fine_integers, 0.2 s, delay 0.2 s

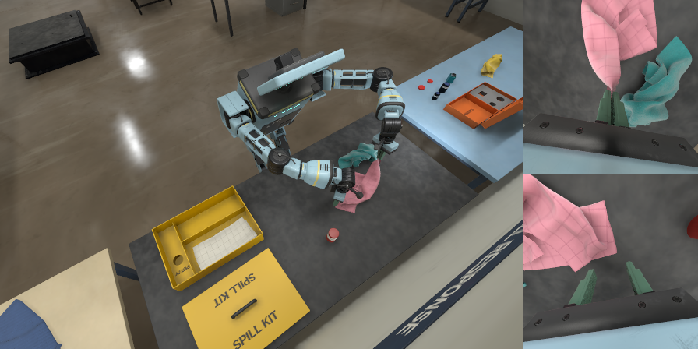R 613 6 866, -1 0 -100, 60 -80 -1, 54. L 569 315 947, 16 1 -99, -99 0 -16, 3. Base. Camera 902 -546 1973, -48 23 -85, 52 85 -6
61321,650,86636,-29797,-9849,105,5359,56942,31527,94657,-21313,21395,-1659,258,0,0,0

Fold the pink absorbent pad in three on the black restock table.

61339,623,86642,-29778,-9855,143,4559,56935,31530,94651,-21305,21398,-1658,370,1,-14,0
